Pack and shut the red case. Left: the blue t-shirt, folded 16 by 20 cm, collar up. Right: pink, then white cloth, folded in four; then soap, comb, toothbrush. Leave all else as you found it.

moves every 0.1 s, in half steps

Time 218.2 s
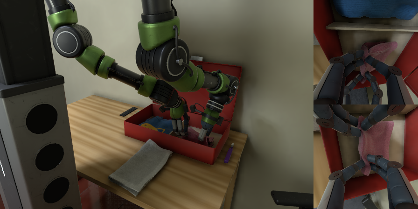C523 R547614441491594532549476584004t500490642i512510645m488512645e502525383 L530614450530595505549480585000t500507641i512489646m488490645e429522437

R484486478 L484488483496500502500
R484486478 L484488483494500502500
R486490482 L485490485
R490492487 L489492489
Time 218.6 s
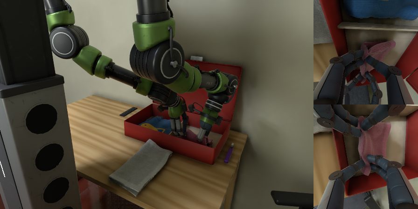C523 R545612438491594532549476584004t500490642i512510645m488512645e499525379 L528612448529596503550482585000t500507641i512489646m488490645e426523437

hold
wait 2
L497500503
R499500503502500499500 L498502505502500499500
R502504506505500496500 L500504511506500498500
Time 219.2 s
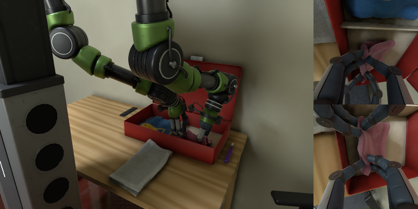C523 R545612437491594532549476584004t500490642i512510645m488512645e499525379 L528612447529596503550482585000t500507641i512489646m488490645e425523437

R505506511508500494500 L504508514507500497500
R506508515510500494500 L508510518510498494500
R510510518512500493500 L508512520512498493500
R510512520514500492500 L509512522514500492500
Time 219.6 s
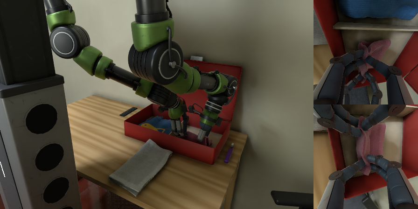C523 R546613439494593537548470583004t500490642i512510645m488512645e498525379 L529613449532594508549476584001t500507641i512489646m488490645e427523437

R510512520513500490500 L509512522514500492500
R508510518511500491500 L507512521512500493500
R507508517510500494500 L506510519510500494500
R505506513508500494500 L504508516508500494500
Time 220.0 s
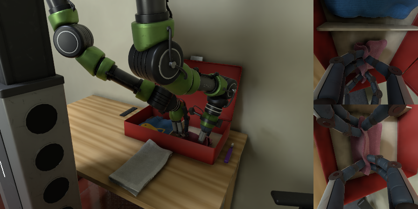C523 R548615442498591542547464581004t500491642i512510645m488512645e499525379 L531615452535593514548469582001t500507641i512489646m488491644e430522436

R504504509507500495500 L503504512
Lt500484492
L498502505
Rm500484493 Lm500515494
